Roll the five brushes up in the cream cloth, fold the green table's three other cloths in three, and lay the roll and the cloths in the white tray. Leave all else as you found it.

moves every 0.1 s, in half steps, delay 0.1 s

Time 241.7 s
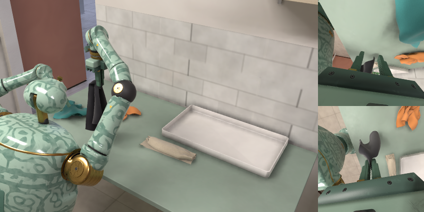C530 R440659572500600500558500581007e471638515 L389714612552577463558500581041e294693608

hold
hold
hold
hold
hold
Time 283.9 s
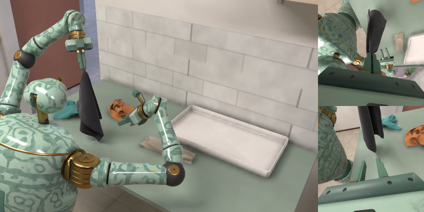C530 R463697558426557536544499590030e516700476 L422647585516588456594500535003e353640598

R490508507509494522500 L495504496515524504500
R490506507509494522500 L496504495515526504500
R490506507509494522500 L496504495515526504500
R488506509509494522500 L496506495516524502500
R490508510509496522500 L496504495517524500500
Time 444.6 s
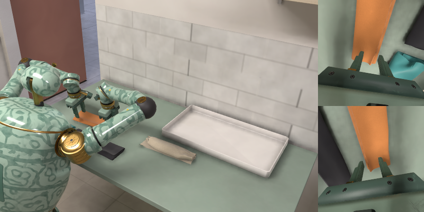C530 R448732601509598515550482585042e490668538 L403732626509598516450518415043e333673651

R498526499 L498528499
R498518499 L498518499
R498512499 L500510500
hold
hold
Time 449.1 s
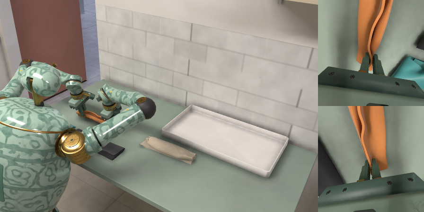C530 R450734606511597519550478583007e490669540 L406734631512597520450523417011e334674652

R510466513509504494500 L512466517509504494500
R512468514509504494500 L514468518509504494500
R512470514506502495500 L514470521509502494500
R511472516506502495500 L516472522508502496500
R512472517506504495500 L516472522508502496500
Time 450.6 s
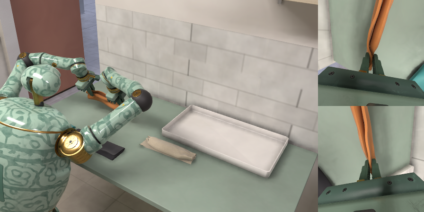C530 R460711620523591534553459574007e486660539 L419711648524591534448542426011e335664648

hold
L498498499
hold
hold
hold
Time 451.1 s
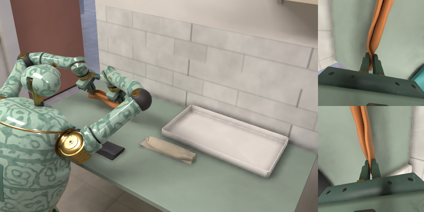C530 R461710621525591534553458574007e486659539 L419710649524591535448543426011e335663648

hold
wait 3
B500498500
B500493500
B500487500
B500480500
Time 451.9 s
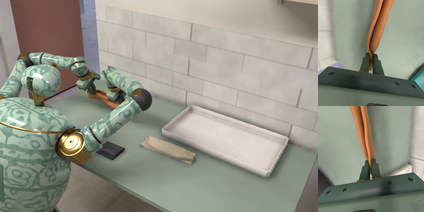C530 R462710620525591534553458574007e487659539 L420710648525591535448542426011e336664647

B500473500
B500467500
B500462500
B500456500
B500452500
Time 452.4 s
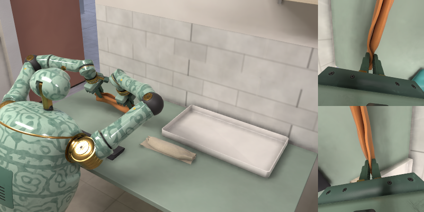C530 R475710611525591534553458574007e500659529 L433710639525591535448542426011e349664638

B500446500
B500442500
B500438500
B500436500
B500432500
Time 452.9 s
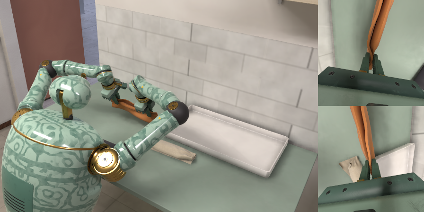C530 R499710593525591534553458574007e524659512 L457710622524591535448542426011e373664620

B500430500
B500429500
B500428500
B500428500
B500428500
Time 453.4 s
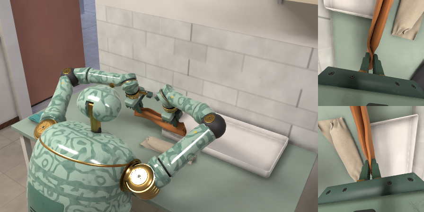C530 R530710571525591534553458574007e555659490 L489710599524591535448542426011e404664598

B500427500
B500430499
B500431500
B499434500
B499438500
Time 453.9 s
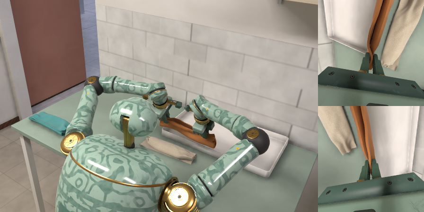C530 R562710548525591534553458574007e587659467 L520710577524591535448542426011e436664576

B500441500
B500446500
B500450500
L497498500 B500455500
B500459500
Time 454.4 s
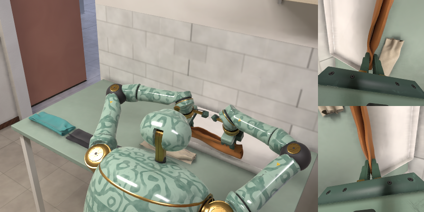C530 R588710530525591534553458574007e612659449 L546710558524591535448542426011e461664557

B500465500
B500472500
B500478500
B500484500
B500491500
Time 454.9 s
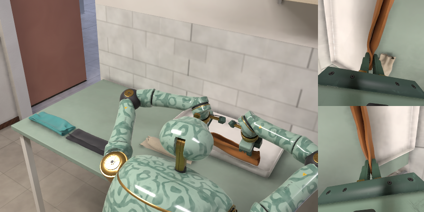C530 R602710520525591534553458574007e627659439 L560710548524591535448542426011e476664547

hold
hold
hold
hold
hold
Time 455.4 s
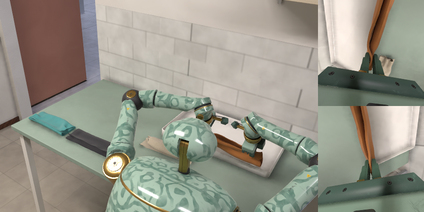C530 R604710519525591534553458574007e629659437 L562710547525591535448542426011e478664546

hold
R512498511502500497500 L512498511504500498500
R525498526505500496500 L525498526505500496500
R539500542508500496500 L537498540506500495500
R547498550510500493500 L545498551509500494500
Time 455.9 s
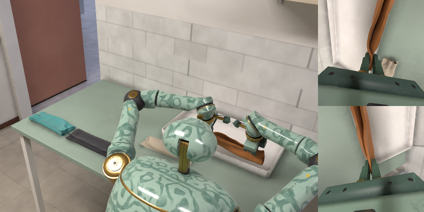C530 R607710523526590536552456573007e628660438 L566710551526589536448545427011e480664546

R552496554512502491500 L549496554510502493500
R554496555512500491500 L551496555512502491500
R553496557512500491500 L549498554514500491500
R553496557513500492500 L551498555514500491500
R551500555514500491500 L549500559514500491500
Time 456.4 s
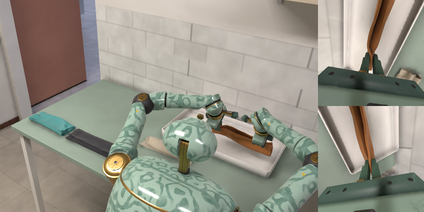C530 R622710538532584544549446568007e628664444 L580710566531584544451554432011e488667545

R550504557516500489500 L546502559514500491500
R546506559514500488500 L543506560516500489500
R545510561514500488500 L543510562516500489500
R542514561516500489500 L541514563516500489500
R542518561516500489500e481528536 L539516562516500489500
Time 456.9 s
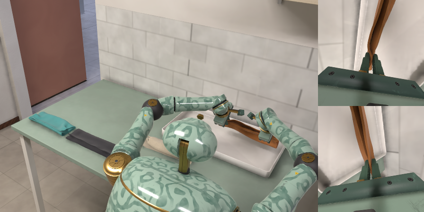C530 R634712554538575553544434562007e625672452 L592713582538576553456565439011e498673544

R541520558514502491500e477532538 L537518560513500490500
R540520557512502491500 L539522559512500491500
R541526556512500491500 L538526556513500492500
R539530552510500493500 L535530554512500494500
R528526539508500493500 L527526540508500496500
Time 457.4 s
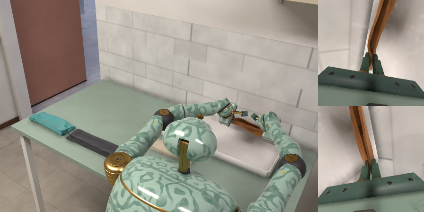C530 R645719570543567560539426554007e618682463 L603719598543567561461574446011e510684540

R519518524 L517518528505500496500
R510506513504500498500 L508506513
hold
hold
hold
hold
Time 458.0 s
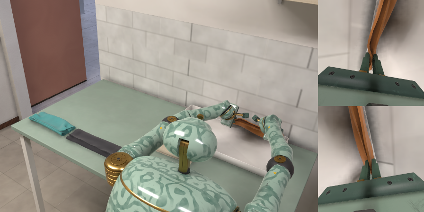C530 R649723575544564562537423552007e611688469 L607723603545565562462576448011e518689535

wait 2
R503500502501502498500 L501498506501500498500
R507502508 L504500511504500498500
R509506514502500497500 L508506513504498498500
R510510513 L506510515
R506516505501502498500 L504518508
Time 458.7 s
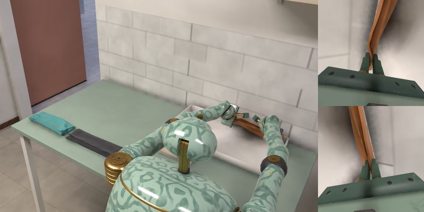C530 R650725577545563563537423552007e607691472 L608724605545563563463577448011e521691533

R501520498500502500500 L499520502
R498520493496500502500 L495522496499500502500
R496522489495500504500 L492522491494500505500
R491520486491502506500 L488520486491498506500
R489518482490502507500 L488518483490500507500
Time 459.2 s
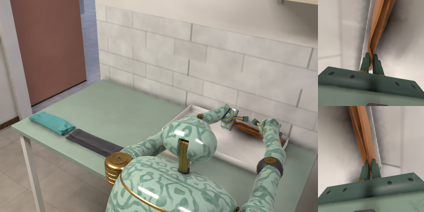C530 R649731576543567560539426555007e604694474 L608731604543567560461574445011e522694531

R486516482488500509500 L484516485488500509500
R487512480487500510500 L486514482486498509500
R490508483488500509500 L488508486488498509500
R492504487491500506504 L491504488492500507500
hold
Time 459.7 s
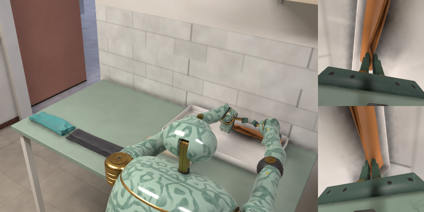C530 R647734572538575554544434561007e604693473 L605734601538575554456566439011e524694531

R498500496
L497498498
hold
hold
hold
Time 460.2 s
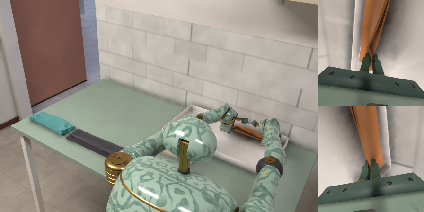C530 R646735572538576553544435562007e604693474 L605735600538576553456565438011e523693531

R500498497500500500509
R500496497499500502510 L497496500497500500510
R500494497 L497496498497500500505
R494494498497500500510 L499494494499500502506
L498494496
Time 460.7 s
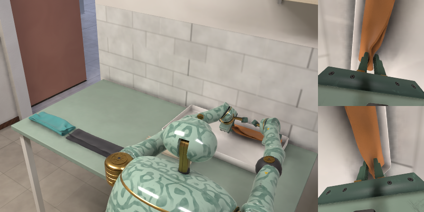C530 R647734572537577552545436562027e603693474 L604734600538577552456564438017e523693531

R496496495 L498496493
R492494491 L493496492
R489494484 L491496486
R486496479 L486496479
R482498474 L482496474497500500500
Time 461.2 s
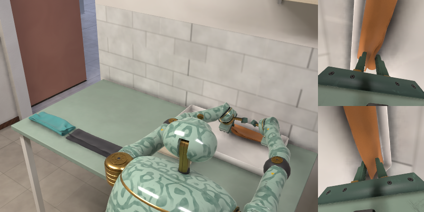C530 R645733570538577552545436562027e609691470 L603734598537577552455564438027e519692535

R479494472498498503500 L480494473496500502500
R480490470495498504500 L479490472495500504500
R480486470494500505500 L479486472492500504500
R477482468492500507504 L477482468492500504503
R472476464492500507500 L474476461492500504500
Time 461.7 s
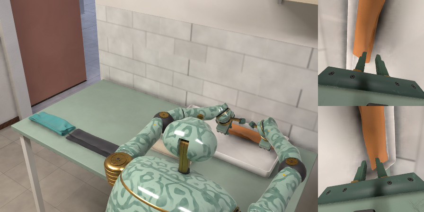C530 R639731562535580549546439565028e619686463 L597731591535580549454560435027e509687541

R470470460491500506500 L471470458491500506503
R468466456491500506500 L470466457492500507500
R466464455492500507503 L469464454492500507500
R468462453492500507500 L468462453491500506500
R468462453491500506500 L466462455491500506503
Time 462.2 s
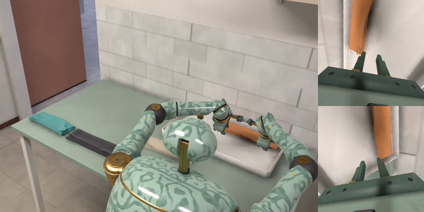C530 R631723551531584544550446568034e624678455 L590723579531585543451553431032e501679544

R466460455491500506500 L469460454491500506500
R468462459494500505500 L470462457494500505500
R475468466494500505500 L476468465495500504500
R482478477 L484478475495500504500
R491488488 L492488487
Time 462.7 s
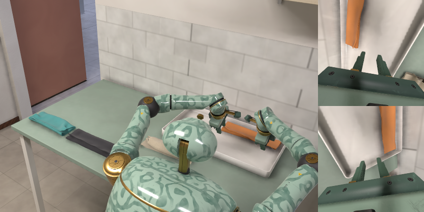C530 R624714540528588538552453571034e626669449 L582714569528588538449547428035e494671545

R496496495
hold
hold
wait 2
R498496499
hold
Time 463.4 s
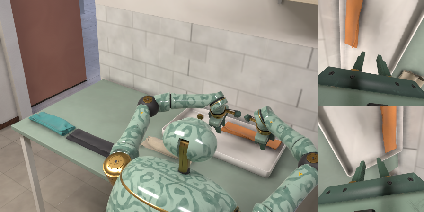C530 R623714539527588538552453572034e626668448 L581713568527589538448546428035e494670544

hold
L500498497
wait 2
B500501500
B499505500
B497511500
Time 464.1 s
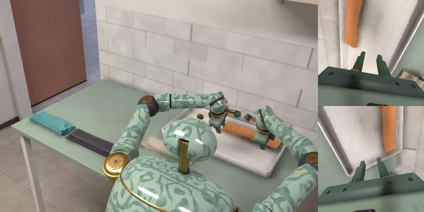C530 R623713540527588538552453572034e626668448 L581713568527589538448546428035e493670545

B495518500
B494524500
L497498500 B493529500
B492535500
R498498499 B491540500
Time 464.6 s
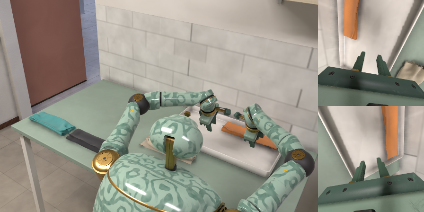C530 R611713544527588538552453572034e616668452 L569713572527589538448546428035e483670548

B489545500
B488550500
B487554500
B486556500
B486560499
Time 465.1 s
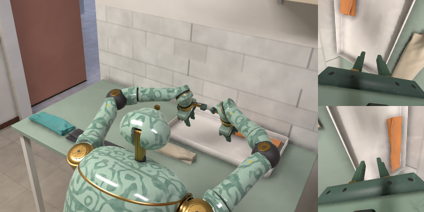C530 R586713555527588538552453572034e592668462 L544713583527589538448546428035e459670558

B485562500
B485563501
B485564500
B484565500
B484564500
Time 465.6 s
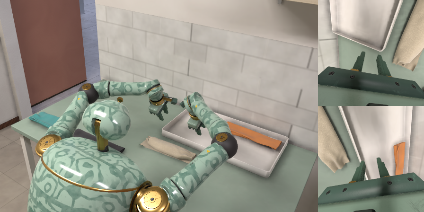C530 R553713568527588538552453572034e560668475 L511713596527589537448546428035e427670571

B484565500
B485563500
B485562500
B486558500
B487556500
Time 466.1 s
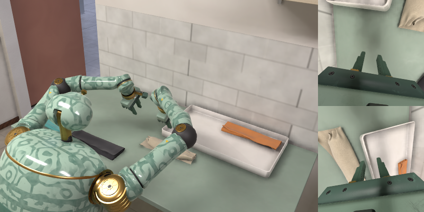C530 R520713581527588538552453572034e526668488 L478713609527589537449546428035e393670585

B487553500
B488548500
B490544500
B491540500
B492534500
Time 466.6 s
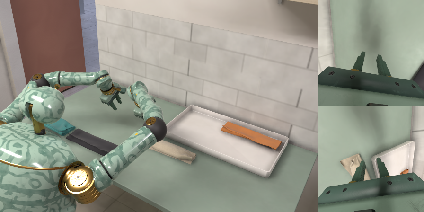C530 R494713591527588538552453572034e500668499 L453713619527589537448546428035e367670595

B493528500
B494523500
B496517500
B497511500
hold
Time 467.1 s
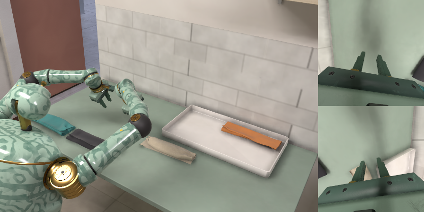C530 R482713596528588538552453572034e486668504 L440713625527589537449546428035e353670601

hold
hold
hold
hold
hold
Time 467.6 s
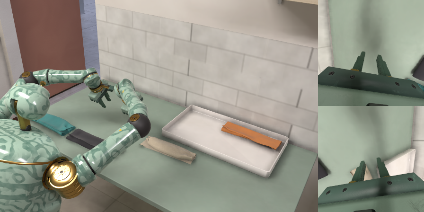C530 R481713596527588538552453572034e485668505 L440713625527589537448546428035e352670601

R486498482496500502503 L486498482496500502500
R472500464494498505504 L472500464494500505503
R457498448490498507500 L456500445490498507500
R448502436486498509506 L447502433487498508500
R443504430486498509500 L444504428486498509500
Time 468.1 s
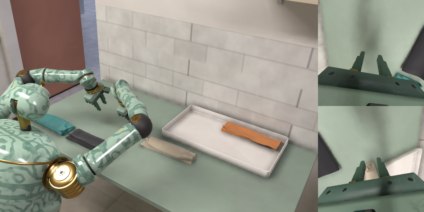C530 R475714588523592533553460575034e486667502 L433714616523592532447540425038e348668602

R441504431486498509503 L444504428484498511504
R441506429484498511500 L443506425484498511500
R443508430484498511503 L444508428487498510503
R446510432486498509500 L445510429487498510500
R449514435487498510500 L449514432486498509500
